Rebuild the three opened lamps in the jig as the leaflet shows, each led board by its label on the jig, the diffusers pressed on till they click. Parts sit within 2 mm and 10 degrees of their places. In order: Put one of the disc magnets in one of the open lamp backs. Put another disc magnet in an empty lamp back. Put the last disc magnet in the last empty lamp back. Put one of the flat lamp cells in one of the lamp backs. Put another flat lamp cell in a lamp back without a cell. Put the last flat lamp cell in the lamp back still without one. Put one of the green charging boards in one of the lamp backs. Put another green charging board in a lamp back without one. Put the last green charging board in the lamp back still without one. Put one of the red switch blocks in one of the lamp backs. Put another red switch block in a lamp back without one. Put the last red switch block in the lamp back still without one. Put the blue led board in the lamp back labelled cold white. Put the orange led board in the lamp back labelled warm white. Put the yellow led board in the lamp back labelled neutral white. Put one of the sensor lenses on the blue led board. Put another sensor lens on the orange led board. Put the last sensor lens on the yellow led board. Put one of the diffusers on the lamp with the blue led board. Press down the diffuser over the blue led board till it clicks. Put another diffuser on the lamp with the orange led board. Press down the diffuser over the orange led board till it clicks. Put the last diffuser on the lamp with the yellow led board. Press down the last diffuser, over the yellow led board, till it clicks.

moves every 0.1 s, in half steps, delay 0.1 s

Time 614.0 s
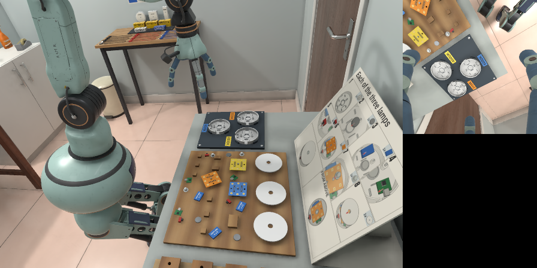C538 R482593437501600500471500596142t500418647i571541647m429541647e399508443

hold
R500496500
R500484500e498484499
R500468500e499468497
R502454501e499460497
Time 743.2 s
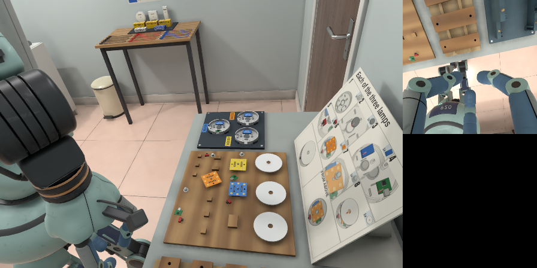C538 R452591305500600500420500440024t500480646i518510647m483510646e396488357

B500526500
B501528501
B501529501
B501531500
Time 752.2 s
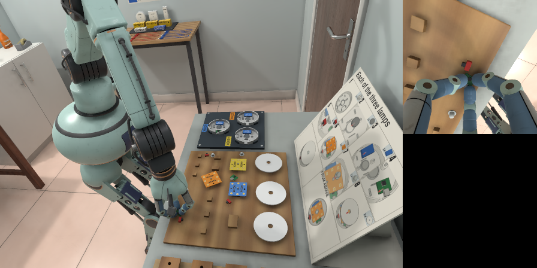C538 R462647361501600500405501533011t500486645i511506646m489507645e436518410

Rt500495501i505503501m495503501
hold
hold
R500496500
R500486500
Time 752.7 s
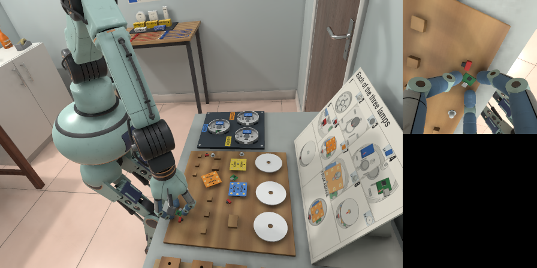C538 R462647360501600500405501533025t500479647i517510647m482510647e436518410

R500480500
R500478500
R500480500
hold
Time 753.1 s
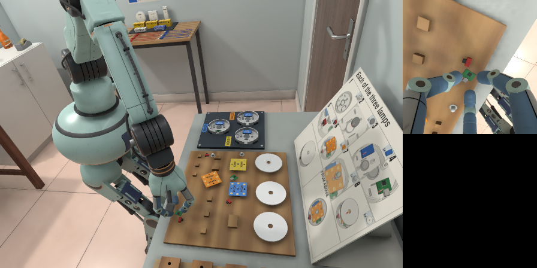C538 R462643361501600500405501533025t500479647i517510647m482510647e435516411

hold
R500500500
hold
R500500500499504502500
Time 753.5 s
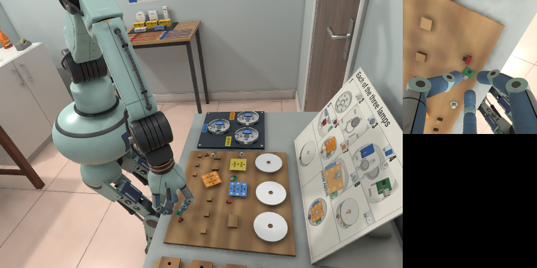C538 R462642361501600500405501533025t500479647i517510647m482510647e435515412

R503500499499518502500
R503500497499524502500
hold
hold
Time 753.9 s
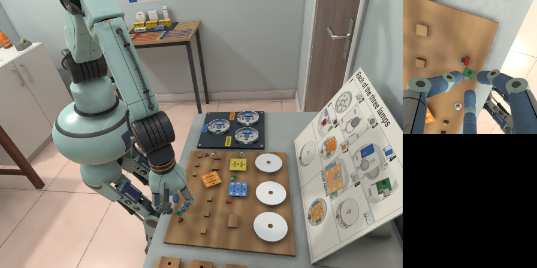C538 R462642360499600500410500543025t500479647i517510647m482510647e435515412

hold
R500504500501502498500
R500510500
R500512500
R500512500
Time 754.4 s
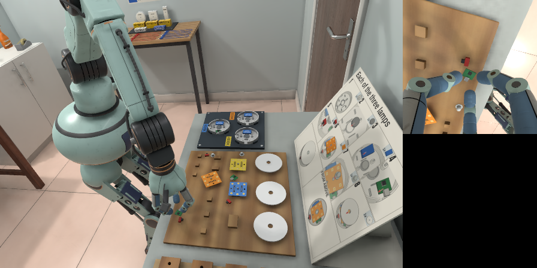C538 R462643360500600500410500544025t500479647i517510647m482510647e435516411

R500512500
R500510500
R500510500
R500508500
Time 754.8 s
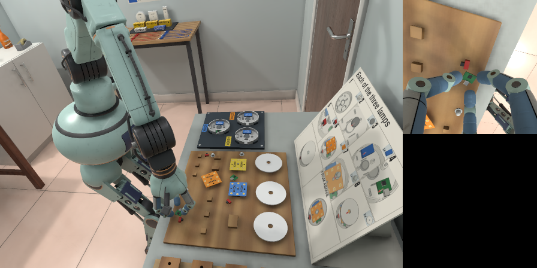C538 R462645360500600500410500544025t500479647i517510647m482510647e436518410

R500506500
R500506500
R500506500
R500506500
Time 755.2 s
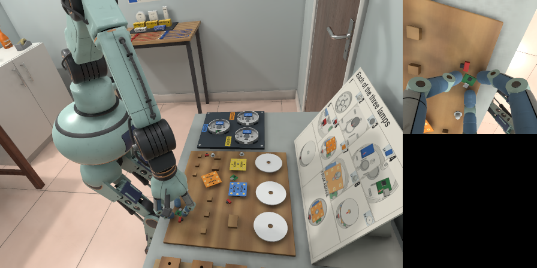C538 R462647360500600500410500544025t500479647i517510647m482510647e436518410

R500506500
R500500500
hold
hold
hold
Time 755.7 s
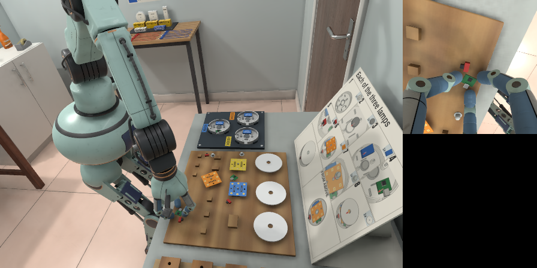C538 R462647360500600500410500544025t500479647i518510647m482510646e436519410

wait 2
Rt500505500i496498500m504498500
hold
Rt500505500i495497500m504497500
R500502500t500505500i495497500m504497500
Rt500505500i495497500m504497500
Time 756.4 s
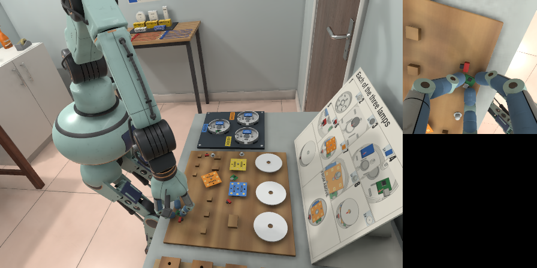C538 R462647360500600500410500544016t500484647i514508647m486508647e436519410

Rt500505500i494497499m505498500
R502502501t500505500i494496499m505498500
Rt500505500i493496499m505497500
Rt500502499i498498499m502498499
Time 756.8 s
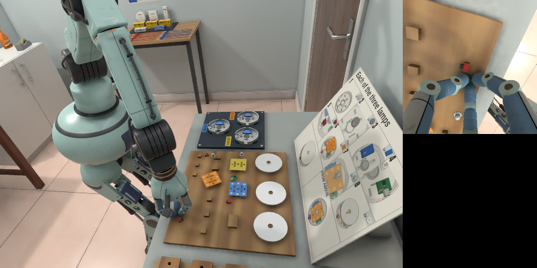C538 R462647360500600500410500544007t500489647i511507648m490507647e436518410

R500502500t500505497i493496496m506496496
Rt500508495i489494493m510494493
Ri489493493m510493493
R500500500
hold
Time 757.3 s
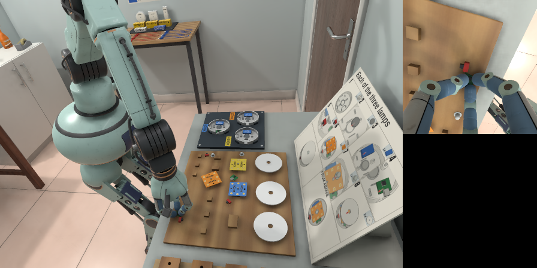C538 R462647360500600500410500544007t500489647i511506648m490506647e436518410

hold
R500498500
R500494500
R500492500
R500492500
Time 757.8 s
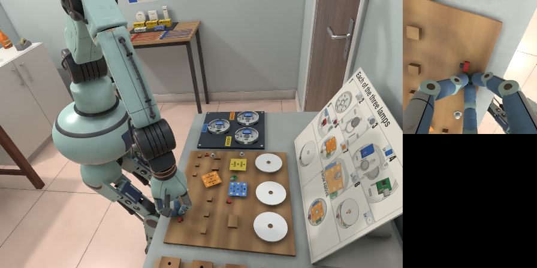C538 R462646360500600500410500544007t500489647i511506647m490506647e436518410

R500488500
R502480501
R503460503
R506446511500494500500
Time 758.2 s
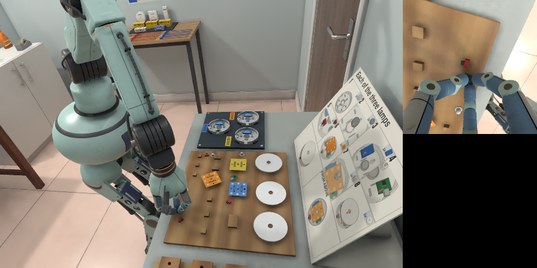C538 R462643360500600500410500544007t500489647i511506647m490506647e435516411

R520454531500468500500
R535472550500440500500
R542486559500428500500
R542492563502426501500
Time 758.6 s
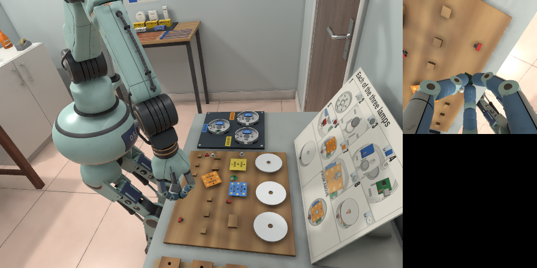C538 R467634367500600499402501522007t500489647i511506647m490506647e435510418

R544496564502424501500
R542498563503426499500
R542498563501426498500
R542498563500426500500
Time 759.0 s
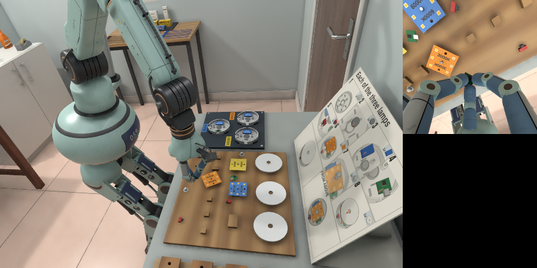C538 R476633380500600500406500466007t500489647i511506647m490506647e438507426

R543498561502426501500
R545498562503424499500
R543498561501426498500
R542498563501426498500
